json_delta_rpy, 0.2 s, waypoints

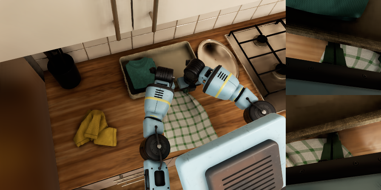R 667 -82 923, 0 0 -100, -1 -100 0, 2. L 674 53 923, -1 0 -100, 1 -100 0, 2. Base. Camera 253 279 1944, 40 -13 -91, -29 -96 1

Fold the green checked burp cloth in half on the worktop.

{"right": {"position": {"x": 0.4, "y": 1.1, "z": -4.0}, "rotation": {"roll": 0.0, "pitch": 0.2, "yaw": 0.0}, "grip": 0.01}, "left": {"position": {"x": 0.7, "y": -1.2, "z": -5.0}, "rotation": {"roll": -0.1, "pitch": 0.1, "yaw": -0.1}, "grip": 0.00}, "base": {"forward": -0.1, "left": -0.1, "turn_left": 0.0}}
